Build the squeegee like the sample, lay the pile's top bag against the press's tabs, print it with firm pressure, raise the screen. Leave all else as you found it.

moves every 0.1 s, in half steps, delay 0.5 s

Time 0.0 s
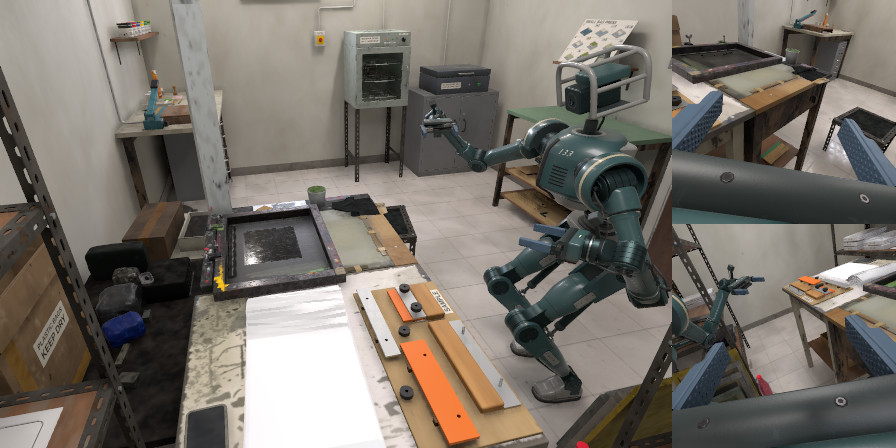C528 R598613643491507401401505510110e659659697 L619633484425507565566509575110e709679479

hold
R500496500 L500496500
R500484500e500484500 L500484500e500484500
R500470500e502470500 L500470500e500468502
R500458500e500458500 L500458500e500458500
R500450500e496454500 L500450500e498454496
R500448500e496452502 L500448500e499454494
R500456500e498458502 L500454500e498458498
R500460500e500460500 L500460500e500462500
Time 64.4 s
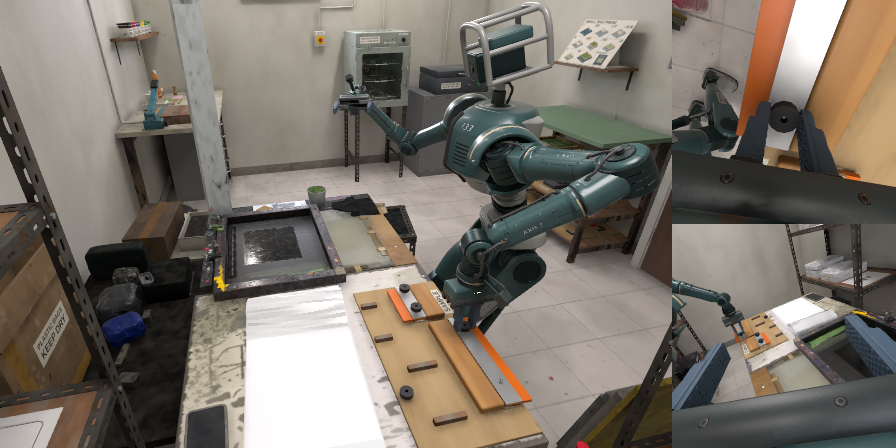C528 R510583620485507401401505515110e574629670 L570668435500600500400500495026e631570431

L500500500500610498500
L500500500500568500500
L500500500500524500500
hold
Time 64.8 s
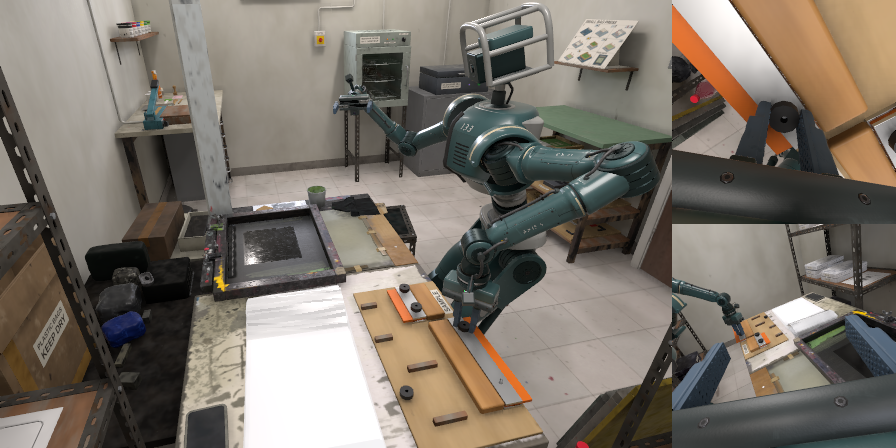C528 R510583620485507401401505515110e574630670 L570668435500600500433500574026e631570431

hold
L500500500500452500510e504506498
L500500500500404502506
L500500500500388502500
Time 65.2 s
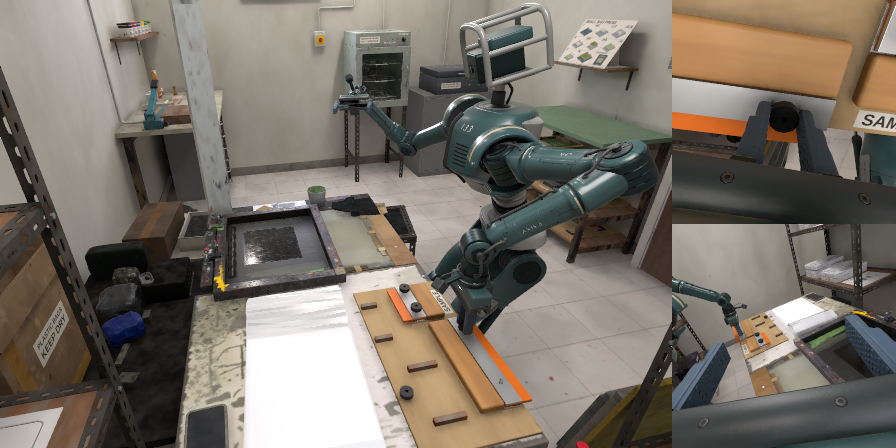C528 R510583620485507401401505515110e574630670 L570668435500600500491500600026e630570431

L502500500500388500500e502504500
L500500500500388500500
L500500500500388500500
L500500500500388500500e500504500
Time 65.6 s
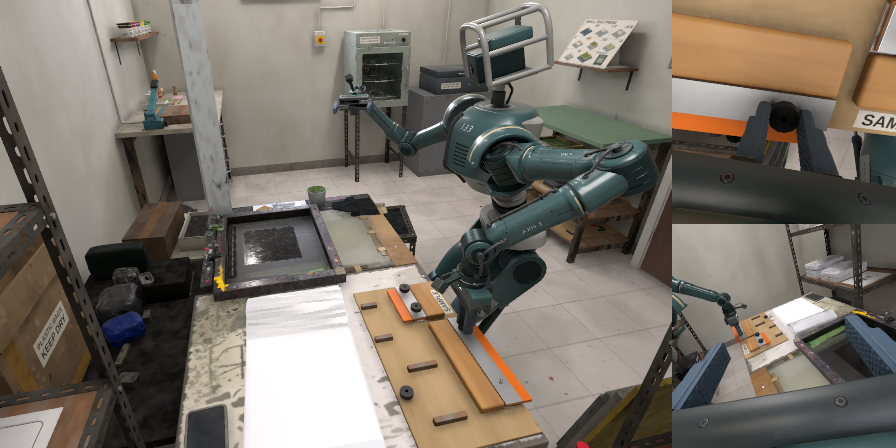C528 R510583620485507401401505515110e574629670 L570668435500600500457500590032e631570431

L500500500500388502500
L500500500500388502500
L500500500500386500500e502506498
L500500500500388500500
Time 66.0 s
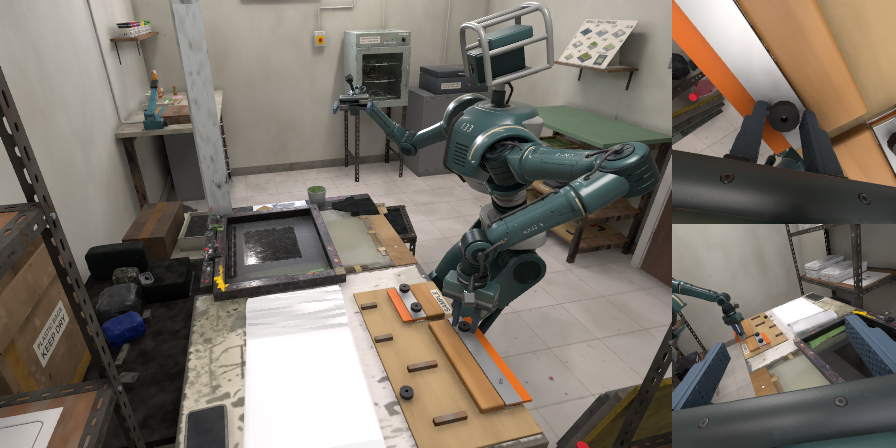C528 R510583620485507401401505515110e574629670 L570668435500600500404500527032e631570431

L500500498500388500500
L500500500500388500500e500504500
L498500500500388502500
L500500500500386502500
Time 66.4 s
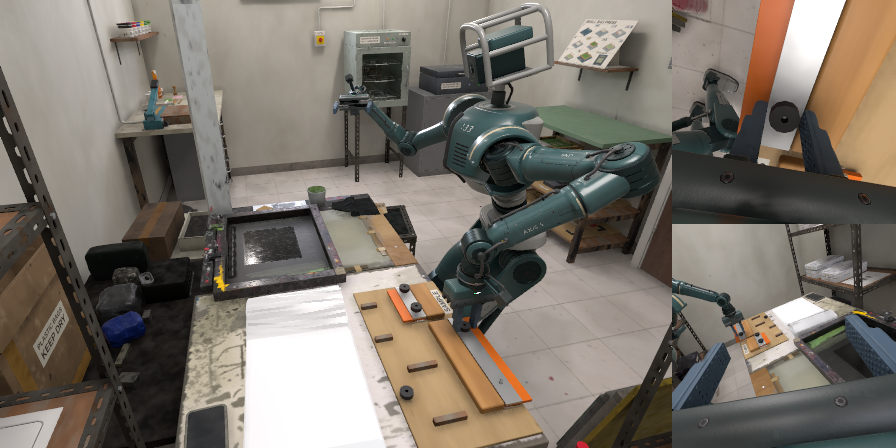C528 R510583620485507401401505515110e574629670 L570668435500600500417500445032e632571431

L500500500500386500500e502504498
L500500500500388500500
L500500500500388502500
L500500500500388502500e504506500
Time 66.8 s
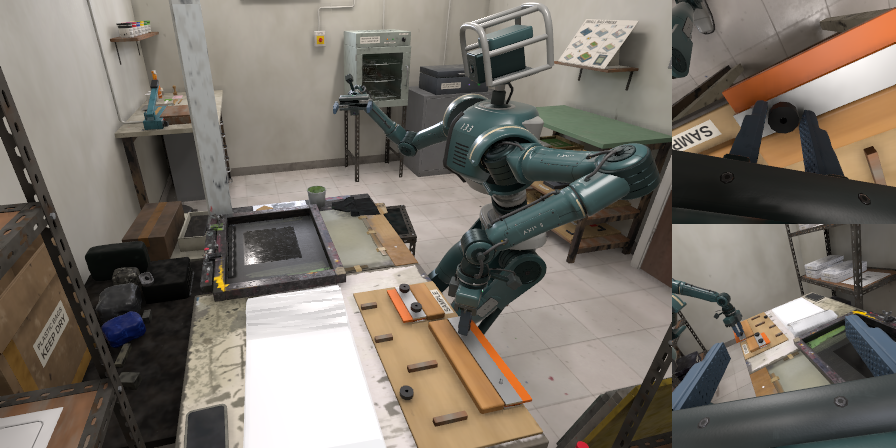C528 R510583620485507401401505515110e574630670 L570668435500600500476500403032e632572431

L500500500500388502500
L500500500500386502500
L500500500500388500500e504504498
L500500500500388500500
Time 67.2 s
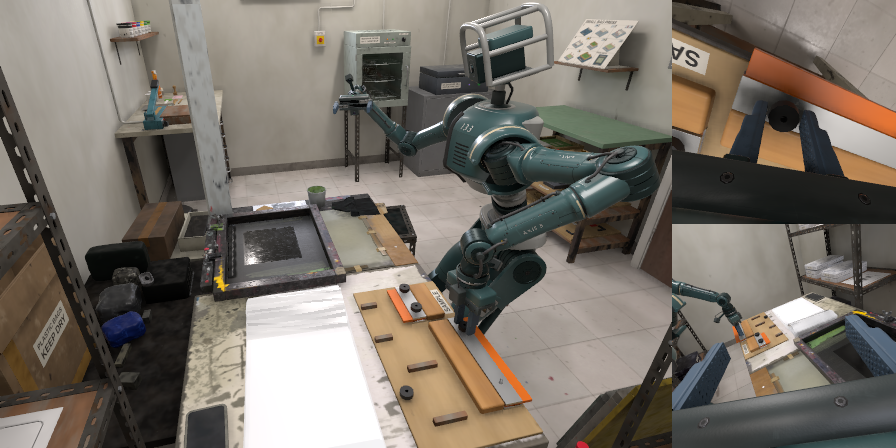C528 R510583620485507401401505515110e574629670 L570668435500600500567500425032e632572431

L500500500500396502500
L500500500500434502500
L500500500500476500500
hold
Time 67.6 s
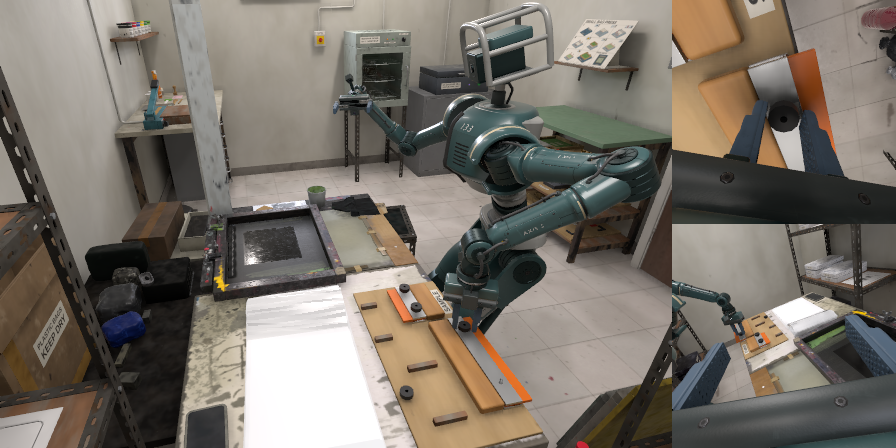C528 R510583620485507401401505515110e574629670 L570668435500600500600500502032e633573431

hold
L500500500500548500468e504504500
L500502500500594500500
L500502500500608498500
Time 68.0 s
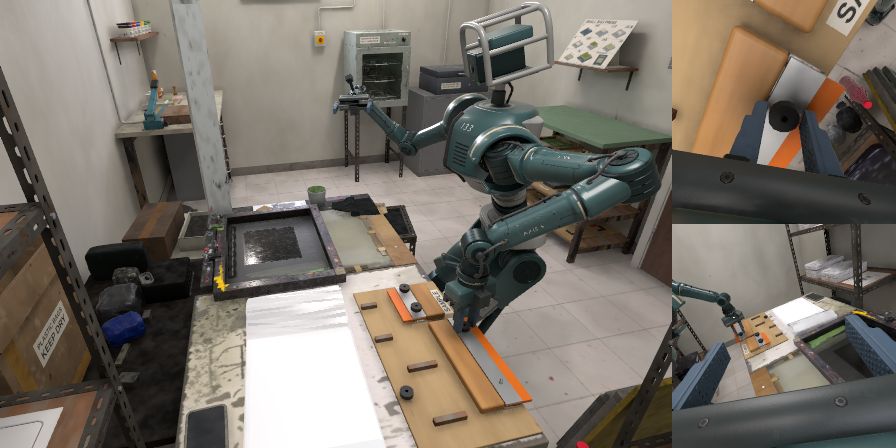C528 R510583620485507401401505515110e574629670 L570668435500600500586500550032e633573431

L500504500500608498500e496498500
L500504500500610498500
L500504500500610498500
L500506500500608498500e496500498
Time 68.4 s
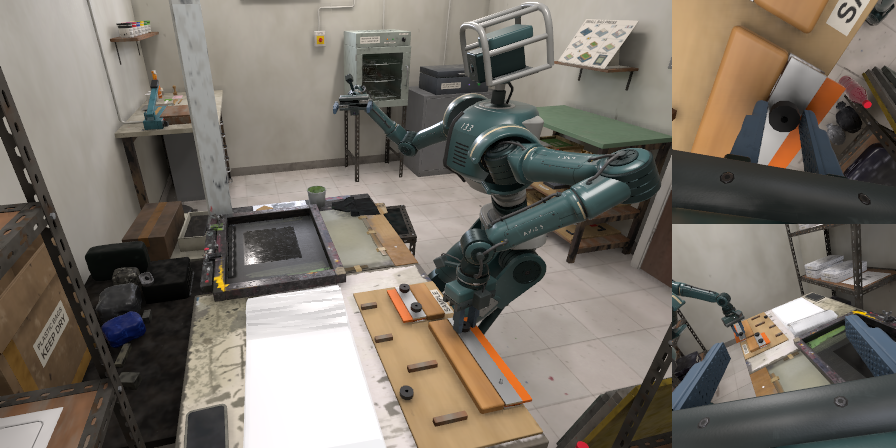C528 R510583620485507401401505515110e574629670 L570668435500600500598500518026e633573431

L502506500500610498500
L502508500498610498500
L502508500498608496500e492502497
L500508500498610496500e496504496
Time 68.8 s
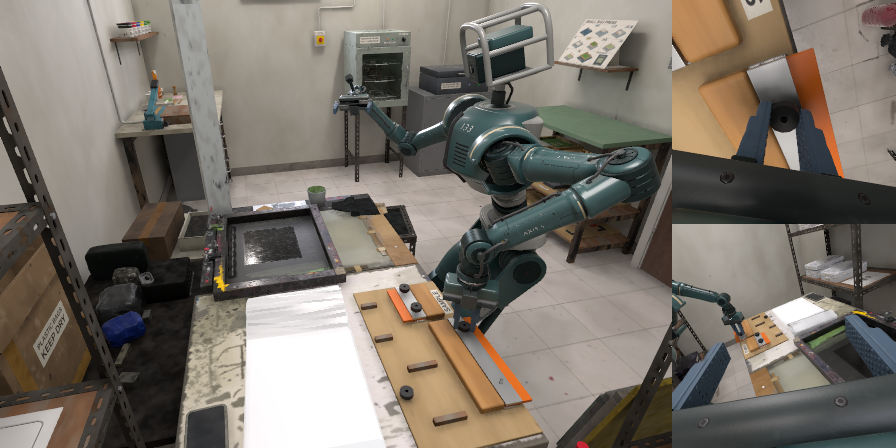C528 R510583620485507401401505515110e574630670 L570668435499600500580501440025e632572431

L500510500498610498500e492502497
L502510500498608498500e492498497
L502512500498608498500e490500497
L500512500498610498500e490500497
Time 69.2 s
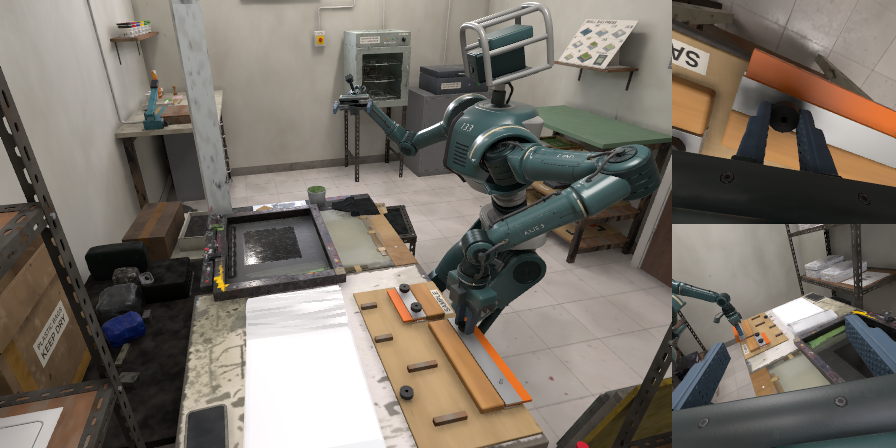C528 R510583620485507401401505515110e574630670 L570668435499600500520500402025e632572431

L500512500498604498500e490500497
L500512500498572498500e492500497
L500512500500538498500
L500512500500516500500
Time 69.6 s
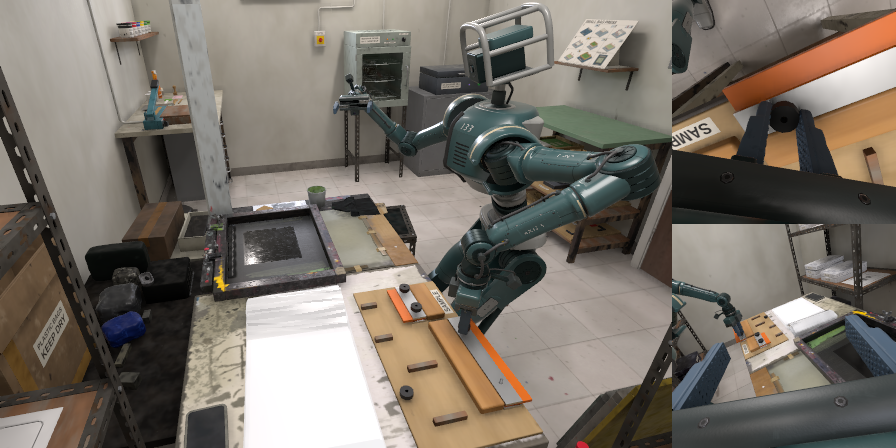C528 R510583620485507401401505515110e574629670 L570668435499600500441500419025e632572431

hold
hold
L500512500500546498500
L500512500500588498500
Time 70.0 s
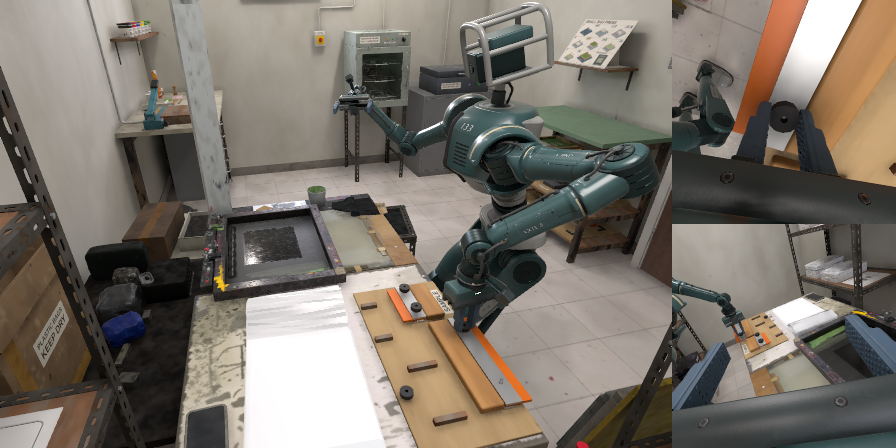C528 R510583620485507401401505515110e574630670 L570668435500600500405500470025e631571431

L500512500500572498500
L500512500500538498500e496506496
L500512500500516500500
hold
